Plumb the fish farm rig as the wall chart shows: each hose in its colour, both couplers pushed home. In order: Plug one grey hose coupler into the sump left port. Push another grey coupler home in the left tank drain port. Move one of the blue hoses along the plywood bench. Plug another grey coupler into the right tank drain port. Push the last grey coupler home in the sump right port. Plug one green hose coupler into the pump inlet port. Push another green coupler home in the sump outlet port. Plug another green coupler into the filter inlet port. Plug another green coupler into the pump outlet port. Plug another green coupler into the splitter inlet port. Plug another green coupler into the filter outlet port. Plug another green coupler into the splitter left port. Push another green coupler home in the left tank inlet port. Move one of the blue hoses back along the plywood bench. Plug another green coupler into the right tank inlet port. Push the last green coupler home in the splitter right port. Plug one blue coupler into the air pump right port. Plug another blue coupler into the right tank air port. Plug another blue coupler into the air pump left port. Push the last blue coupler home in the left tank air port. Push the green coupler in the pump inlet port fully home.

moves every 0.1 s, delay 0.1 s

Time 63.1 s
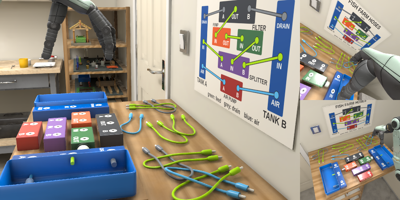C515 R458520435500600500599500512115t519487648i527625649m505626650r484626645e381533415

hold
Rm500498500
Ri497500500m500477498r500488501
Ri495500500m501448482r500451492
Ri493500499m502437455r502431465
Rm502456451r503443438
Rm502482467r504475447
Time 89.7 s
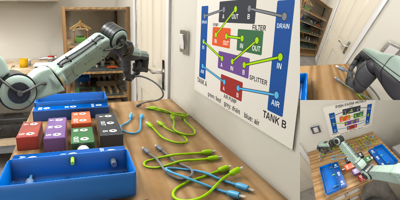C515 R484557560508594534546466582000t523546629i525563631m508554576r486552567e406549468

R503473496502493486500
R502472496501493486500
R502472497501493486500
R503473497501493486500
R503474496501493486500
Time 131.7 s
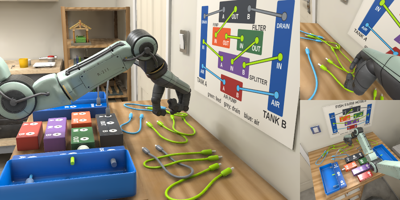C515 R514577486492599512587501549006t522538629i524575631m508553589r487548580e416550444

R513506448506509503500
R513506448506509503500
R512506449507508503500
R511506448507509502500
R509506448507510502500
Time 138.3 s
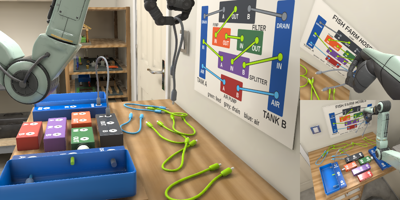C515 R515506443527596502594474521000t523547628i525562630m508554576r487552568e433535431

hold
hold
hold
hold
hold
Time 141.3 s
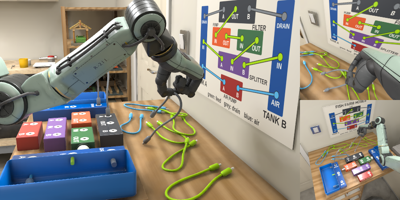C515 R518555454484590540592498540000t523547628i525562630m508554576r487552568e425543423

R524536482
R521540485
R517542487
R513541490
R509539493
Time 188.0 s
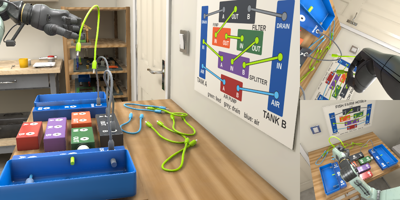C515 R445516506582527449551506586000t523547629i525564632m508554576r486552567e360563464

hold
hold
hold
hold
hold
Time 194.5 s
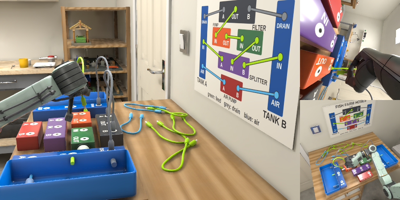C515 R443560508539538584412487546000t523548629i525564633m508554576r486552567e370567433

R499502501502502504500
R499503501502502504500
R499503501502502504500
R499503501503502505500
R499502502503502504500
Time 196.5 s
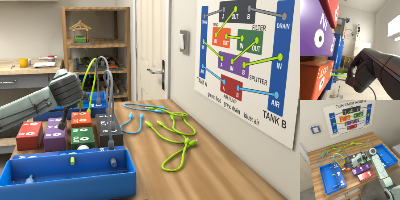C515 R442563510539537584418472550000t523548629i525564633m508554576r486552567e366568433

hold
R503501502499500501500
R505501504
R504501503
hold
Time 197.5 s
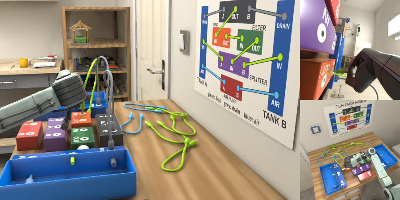C515 R444564511539538584418472550000t523548629i525564633m508554576r486552567e367568433

R500502498499500498500
R499501498499499498500
R499501497499499498500
R500501497499499498500
R500501498498499498500
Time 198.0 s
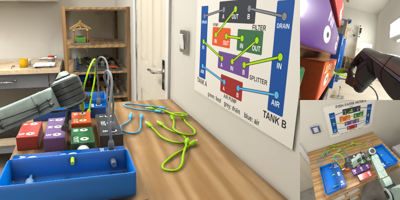C515 R444564510539537584417476550000t523548629i525564633m508554576r486552567e367568433

R500501498
R500502497499499499500
R500502497499499498500
R500501497498499498500
R500501498498499498500
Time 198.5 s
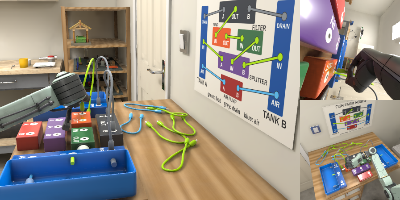C515 R443564508539538584415481549000t523548629i525564633m508554576r486552567e368568433

R500501498499499498500
R500502498499499498500
R500502497499499498500
R500501497498499498500
R500501498
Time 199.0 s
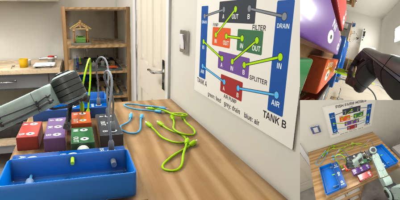C515 R443565507539539584413485548000t523548629i525564633m508554576r486552567e368568433

hold
hold
hold
R500505500
R500509500
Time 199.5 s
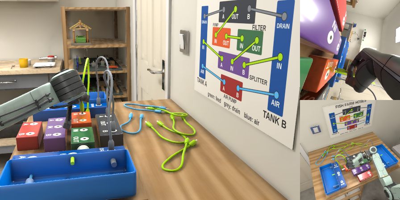C515 R443565506539539583413486547000t523548629i525564633m508554576r486552567e368568432

R500512500
R500512500499500500500
R501513500
R501513501
R501512501499500500500
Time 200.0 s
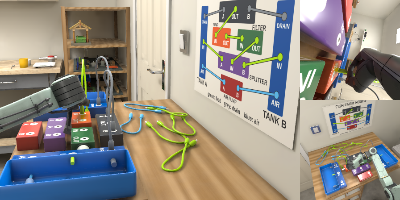C515 R443568506539538584413486547000t523548628i525564633m508554576r486552567e367568432

R500509500
R501503501
R502497501
R501498501
hold
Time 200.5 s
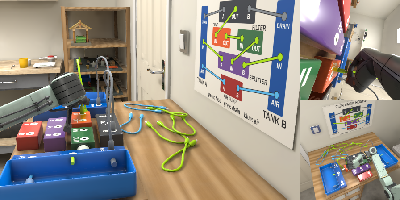C515 R443567506539539583413487547000t523549628i525564633m508554576r486552567e368568432

hold
hold
hold
hold
hold
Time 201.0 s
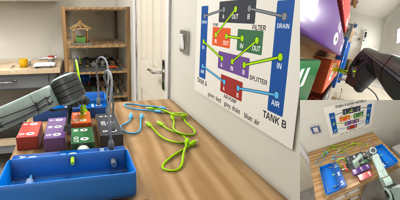C515 R443567506539539583413487547000t523549628i525564633m508554576r486552567e368568432

hold
hold
hold
hold
hold
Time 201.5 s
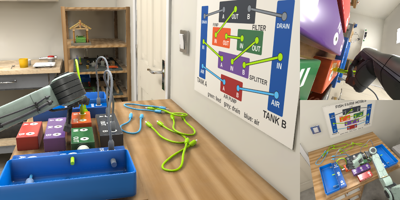C515 R443567506539539583413487547000t523549628i525564633m508554576r486552567e368568432

R500500500
Rt503522485
hold
hold
R500500500
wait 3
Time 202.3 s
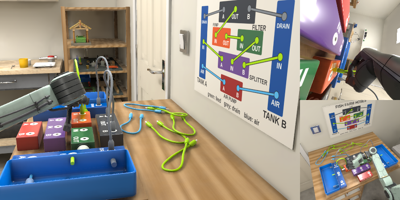C515 R443567506539539583413487547000t523549628i525564633m508554576r486552567e368568432

hold
Rt503520487i506477482m500500501r501499501
R501501499t501508494i503489490m500499506r501498505
Rt499495499i500504496m500498510r501497508
Rt499490501i499510498m500499511r500499506
R500501500t499488502i499510499r500499507
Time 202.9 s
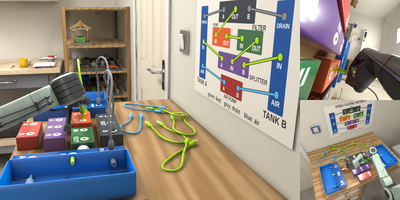C515 R443567506539539583413487547000t523547627i525566630m508552584r487549574e368568432

Rt500493502i499507501
Rt500498500i500501500m500500502
hold
hold
R500499500
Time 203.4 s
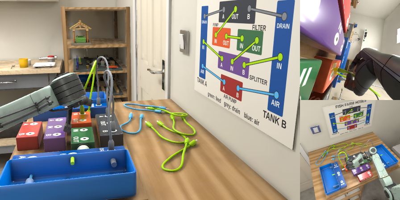C515 R443567506539539583413487547006t522538629i524574630m508552590r487549579e368568432

hold
hold
R499500499
hold
R499499498
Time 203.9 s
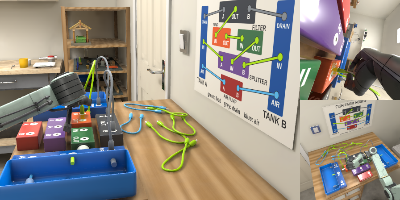C515 R443567506539539583413487547006t522538628i524574630m508552590r487549579e367568432

R498499495
R496498492
R494496489
R493491486
R493484485
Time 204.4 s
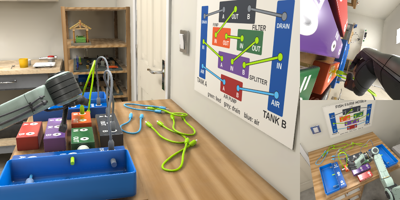C515 R440565501539539583413487548006t522538628i524574630m508552590r487549579e365568431

R494480487
R496480492
R499486496
R500494499
hold
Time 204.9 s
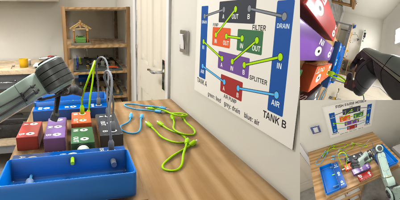C515 R439556497540539583413487548006t522538628i524574630m508552590r487549579e366568430

hold
hold
R500500504498504501500
R499501509495510501500
R498501513492516501500
R498501516490521502500
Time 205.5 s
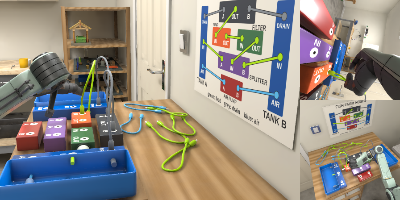C515 R439557499547544576419489557006t522538628i524574630m508552590r487549579e364569430

R498502517490523502500
R499503517491523501500
R499503516492522501500
R499504514493521500500
R500505514494520499500
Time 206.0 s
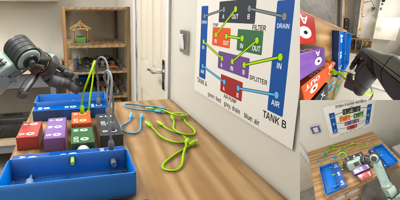C515 R440559507573558537454501589006t522538628i524574630m508552590r487549579e350571432

R500506513494519499500
R500506513495519499500
R500507513496519498500
R500509512496518497500
R500509512497518497500
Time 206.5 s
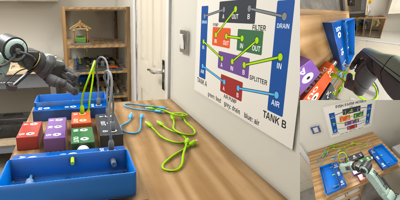C515 R440563513582558503488511599006t522538628i524574630m508552590r487549579e348571434

R500510512498518496500
R500511512497519495500
R500512512497519495500
R500512512498519494500
R500512511498520493500
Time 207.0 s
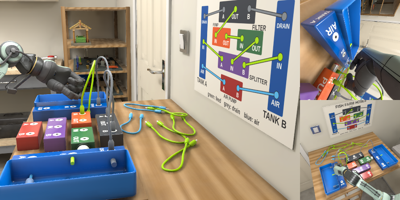C515 R441569518581550470526515595006t522538628i524574630m508552590r487549579e349570441

R500509509499520492500
R501507507499518492500
R504506502499512495500
R508506496500505498500
R507505495
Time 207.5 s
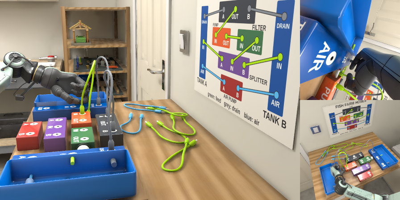C515 R442573519575541448552512584006t522538628i524574630m508552590r487549579e351569449

R503502497500500500500
hold
hold
R504503498499500499500
R508506494498499498500
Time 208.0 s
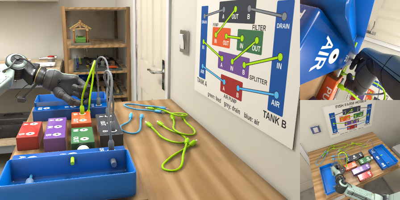C515 R444574518575540447553512584006t522538628i524574630m508552590r487549579e351569448

R510505493
R509502494
R508500495500500500500
R507500496
R504500498
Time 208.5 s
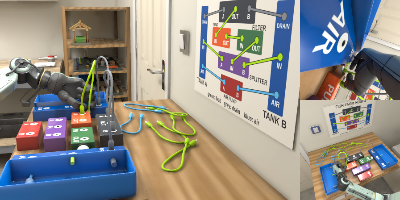C515 R448575515576538447552513584006t522538628i524574630m508552590r487549579e351569447

hold
hold
Rt500502500i500498500
Rt500506500i500495500
Rt500505500
Rt500504500i500495500
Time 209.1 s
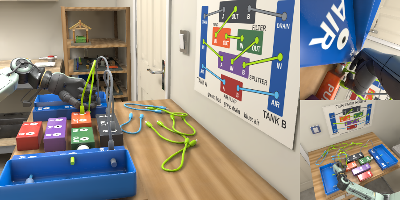C515 R449575515576538447552513584001t522542628i524571631m508552590r487549579e352569447

Rt500502500i500495500
Rt500503500i501495500
Rt500503500i501495500
Rt500504500i501495499
Rt500505500i501494499
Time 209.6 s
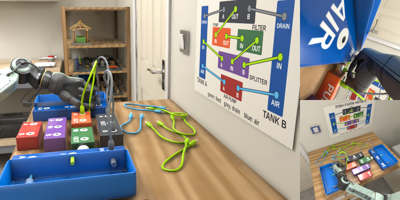C515 R449575515576538447552513584000t522545629i525565632m508552590r487549579e352569447

Rt501505497i501495497m500500499
Rt502515491i503485491m500500497r500500497
Rt504524484i505478483m500499496
Rt504526483i506476482m500500496r500500496
Rm500500496r500500497
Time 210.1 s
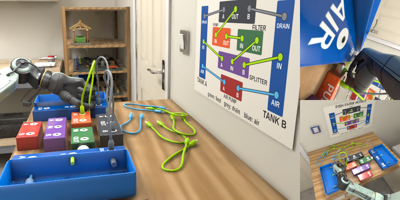C515 R449575515576538447552513584000t522546630i525564631m508552586r487549576e352569447

Rm500500496r500500497
Rm500500496r500500497
Rm500500496r500501497
R500498500m500500496r500501497
R500489500m500500496r500501497
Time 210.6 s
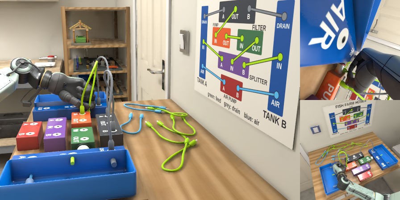C515 R449575515576538447552513584000t522546630i525564632m509552579r487550571e352569447

R500479499m500501497r500501497
R500473499
R497472499500498499500m500502499r499501498
R483480496502490498500
R470489491503481497500
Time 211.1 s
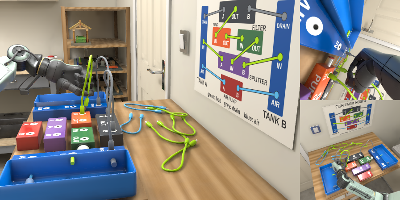C515 R446563515580538453546511588000t522546630i525564632m509554576r486551567e351569446

R467492481502479497500
R472492473502480498500
R488493469501484500500
R505493468499490502500
R513493468498493504500
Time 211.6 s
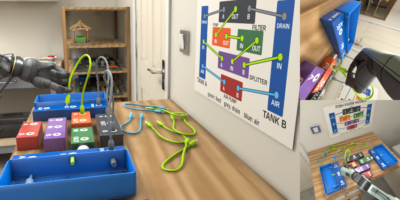C515 R436558503591537482516508598000t522546630i525564632m509554576r486551567e338571423

R517495470498494503500
R521497473499494501500
R523498475500495500500
R530500479500495499500
R538504483501495498500
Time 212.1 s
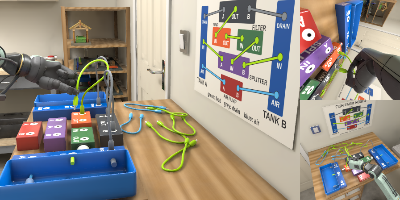C515 R449557487591540494503510599000t522546630i525564632m509554576r486551567e335571424

R544505487502494498500
R545506491502493497500
R539507494502493497500
R524509496502495498500
R511508498501496498500
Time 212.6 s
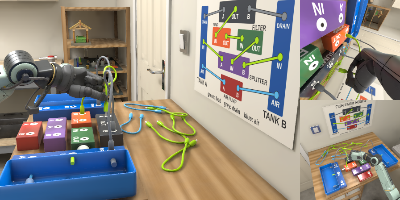C515 R470560483593536506491506599000t522546630i525564632m509554576r486551567e347571430

hold
hold
R500501500
hold
hold
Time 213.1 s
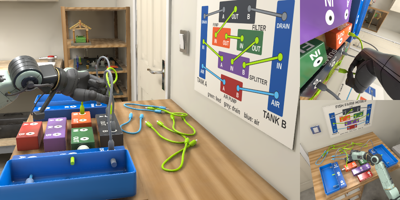C515 R471561483594534508489506599000t522546630i525564632m509554576r486551567e347571430

hold
hold
hold
hold
hold
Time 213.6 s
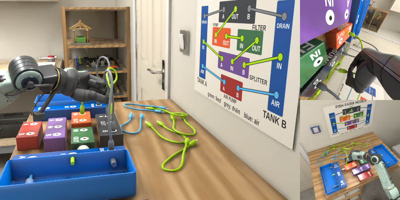C515 R471561483593535508489506599000t521546630i525564632m509554576r486551567e347571430

hold
hold
hold
R501500500503501502500
R502500500505502503500
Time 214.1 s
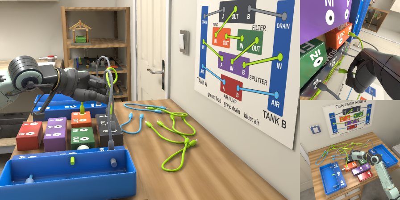C515 R471561483593536508490504599000t521546630i525564632m509554576r486551567e347571430

R502500500507502504500
R502500500508503505500
R502500500509504506500
R502500500510504506500
R503500499509504505500
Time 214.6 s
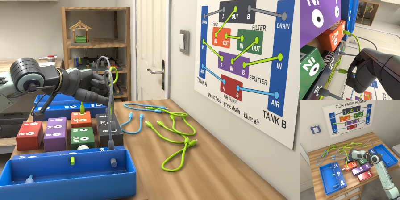C515 R472562483590543509496488599000t521546630i525564632m509554576r486551567e348571430

R503500499508504505500
R502500500506503504500
R501500500504502502500
R500500500503501501500
hold
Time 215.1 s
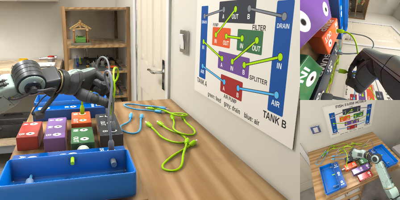C515 R473562483587548509502477597000t521546630i525564632m509554576r486551567e348571430

hold
hold
R500504500500501501500
R500508500501502502500
R500509500
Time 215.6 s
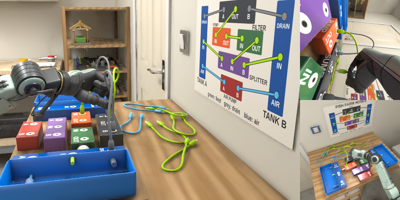C515 R473563483587549509503477597000t521546630i525564632m509554576r486551567e348571430

R499508500
R496508500
R494509500
R495511500
R498514500500501501500
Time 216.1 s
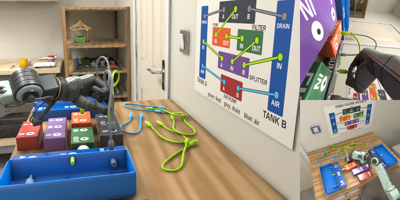C515 R471568483587549508504476597000t521546630i525564632m509554576r486551567e344571429

R500515500
R500517501
R501514501
hold
R501506501
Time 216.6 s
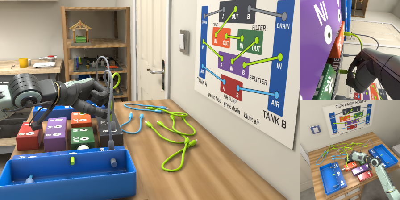C515 R471570483587548508505475597000t521546629i525564632m509554576r486551567e343571428

R501500501
R501499501
R500501500
hold
hold
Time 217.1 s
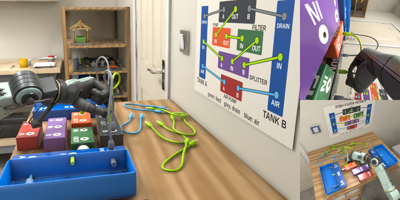C515 R471569483587549508505476597000t521546630i525564632m509554576r486551567e343571429

R500500500
hold
hold
hold
R500500500
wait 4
R500501500t505522485i505480484m500499501r500500502
R500502500t503510492i502492492m500499506r501498506
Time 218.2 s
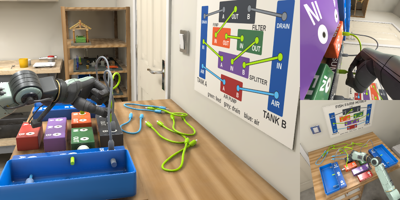C515 R471569483587549508505476597000t521546630i525564632m509554576r486551567e343571429

Rt501497498i499506498m499499510r501499506
Rt501492500i499510500m499499507r501497509
Rt501491501i498510501m500500503r500499508
Ri499506501m500500503r500499508
Rt500499500i500502500r499501506
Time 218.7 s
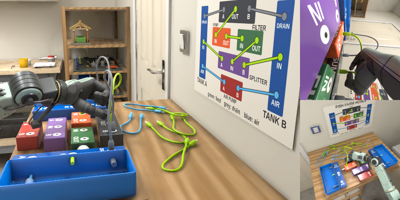C515 R471569483587550508505476597006t522539628i524574631m508553585r487548579e343571429

Ri500499500m500500503
Rt500501500i500499500m500500502r500501501
Rm500500502
R497499499r500500499
R492498499r500500498
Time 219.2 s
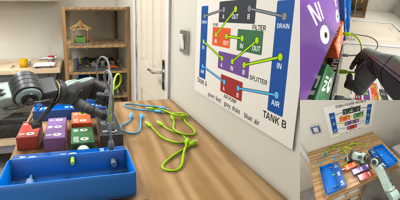C515 R470569483587549508505476597006t522538628i524574631m508552589r486549583e343571428

R487496499
R482493498r500500498
R485491496504501504500
R494489494509503510500
R503486489513505515500
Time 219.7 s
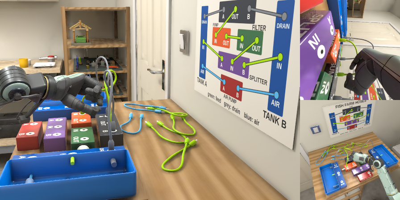C515 R463565481583555509509470595006t522539629i524574631m508552589r486549580e338571428

R510482482515507518500
R515479481516509519500
R519480484515510520500
R524483493514510520500
R528487503514510521500
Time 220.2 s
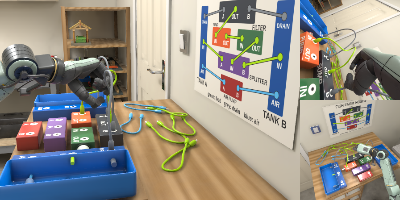C515 R471556473561578517539452579006t522539629i524574631m508552589r486549580e357570430

R532492514513511521500
R536498523511512521500
R538504530510511521500
R539509534510511521500
R538515536509511519500
